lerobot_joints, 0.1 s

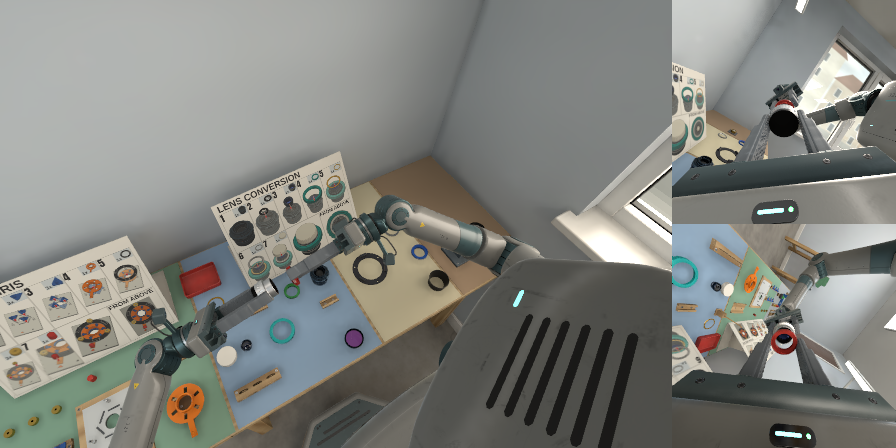R joints 27 37 -39 125 -87 51 -150, 453 19 329, 0 97 -26, -36 24 90, 46. L joints 10 41 -29 106 -34 58 126, 453 94 308, 0 -97 26, -74 18 65, 50. Torso joints 923. Base. Camera 123 120 1004, 49 -30 -82, -49 -87 3
{"right_j1.pos": 27.2, "right_j2.pos": 36.7, "right_j3.pos": -39.1, "right_j4.pos": 124.9, "right_j5.pos": -86.8, "right_j6.pos": 51.3, "right_j7.pos": -150.4, "right_grip.pos": 36, "left_j1.pos": 9.5, "left_j2.pos": 40.7, "left_j3.pos": -29.1, "left_j4.pos": 106.3, "left_j5.pos": -33.9, "left_j6.pos": 57.9, "left_j7.pos": 126.1, "left_grip.pos": 39, "t1.pos": 922.5, "forward.pos": 0.0, "left.pos": 0.0, "turn_left.pos": 0.0}

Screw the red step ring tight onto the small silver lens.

{"right_j1.pos": 27.6, "right_j2.pos": 35.0, "right_j3.pos": -40.4, "right_j4.pos": 124.3, "right_j5.pos": -88.8, "right_j6.pos": 51.1, "right_j7.pos": -149.4, "right_grip.pos": 28, "left_j1.pos": 9.5, "left_j2.pos": 40.6, "left_j3.pos": -29.1, "left_j4.pos": 106.2, "left_j5.pos": -33.8, "left_j6.pos": 58.0, "left_j7.pos": 126.1, "left_grip.pos": 31, "t1.pos": 922.5, "forward.pos": 0.0, "left.pos": 0.0, "turn_left.pos": 0.0}
